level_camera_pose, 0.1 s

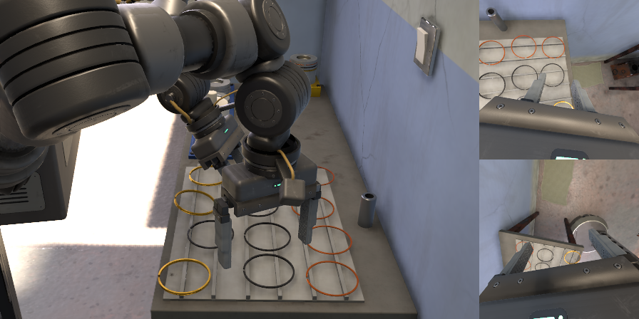R 43 428 559, 0 100 0, -90 0 -44, 110. L 22 492 818, 54 82 -17, -31 0 -95, 50. Base. Camera 700, 1 47 88, 100 -2 0
R511607390500600500410500456110 L506623454554582483469500405050 B500500500

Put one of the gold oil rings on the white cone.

L504625454552582474456500410090
